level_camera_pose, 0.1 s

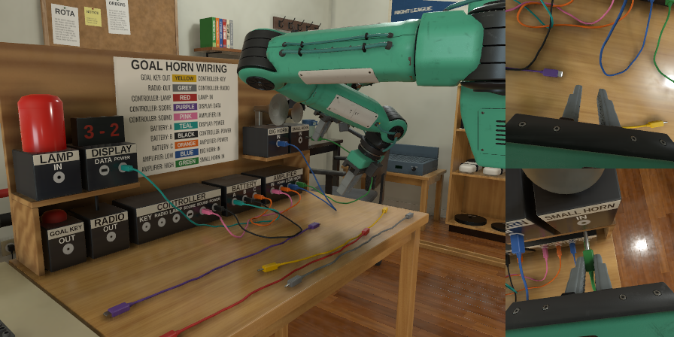R 213 151 1338, -36 87 33, 67 0 74, 14. L 248 262 1074, -39 85 35, 67 0 74, 24. Base. Camera 359, 0 19 98, 100 0 0
R553538584464587533567500574014 L562566518461585535567500574024 B500500500

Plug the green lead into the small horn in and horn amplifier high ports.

R552539586464587533567500574000
